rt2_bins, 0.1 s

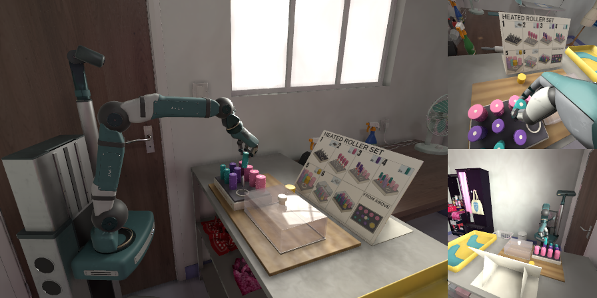R 533 254 203, -11 48 -87, 92 -28 -27, 9, tips 15 30 124, 15 64 125, 7 44 63. Base. Camera 501 -704 550, -6 95 -32, 100 5 -2

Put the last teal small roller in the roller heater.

0 126 128 121 128 128 128 255 128 128 128 128 128 128 128 128 128 128 128 128
